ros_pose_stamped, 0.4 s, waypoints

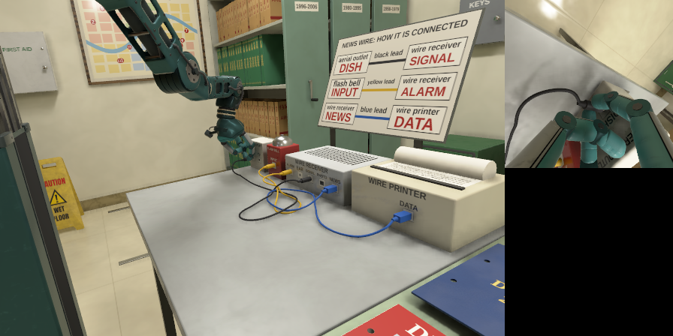R 483 299 44, 42 2 -91, 91 5 42, 20, tips 0 30 106, 11 7 150, -10 6 149. Base. Camera 40 -635 298, 43 86 -27, 88 -47 -8
pose: {position: {x: 0.4831, y: 0.2987, z: 0.0438}, orientation: {x: 0.673, y: 0.708, z: 0.156, w: 0.147}}
gripper: {position: 0.0198}
thumb: {thumb_x: 0.0000, thumb_y: 0.0295, thumb_z: 0.1061}
index: {index_x: 0.0113, index_y: 0.0065, index_z: 0.1504}
middle: {middle_x: -0.0105, middle_y: 0.0060, middle_z: 0.1491}
base: {forward: 0.0000, left: 0.0000, turn_left: 0.000}

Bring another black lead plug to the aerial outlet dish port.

pose: {position: {x: 0.4894, y: 0.2994, z: 0.0448}, orientation: {x: 0.675, y: 0.705, z: 0.157, w: 0.149}}
gripper: {position: 0.0048}
thumb: {thumb_x: 0.0000, thumb_y: 0.0286, thumb_z: 0.1036}
index: {index_x: -0.0014, index_y: -0.0007, index_z: 0.1429}
middle: {middle_x: 0.0016, middle_y: -0.0010, middle_z: 0.1413}
base: {forward: 0.0002, left: 0.0000, turn_left: 0.000}
